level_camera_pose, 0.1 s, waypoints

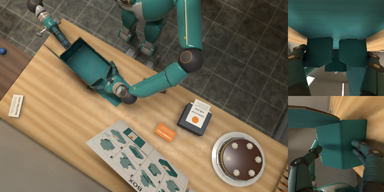R -379 1013 472, 62 24 -75, -16 97 19, 78, tips 0 -45 147, 12 48 148, -12 52 148. L -218 1066 335, -63 54 56, -68 -3 -73, 126, tips 0 85 140, 12 -80 143, -12 -82 142. Base. Camera 1105, -1 98 21, 100 1 0
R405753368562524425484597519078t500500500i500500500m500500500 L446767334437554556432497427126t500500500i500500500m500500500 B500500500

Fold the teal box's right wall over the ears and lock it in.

R407756368559535427474594524057t500512498i500489499m500488499 L445767334437554556433497426126t500491505i500503501m500505503
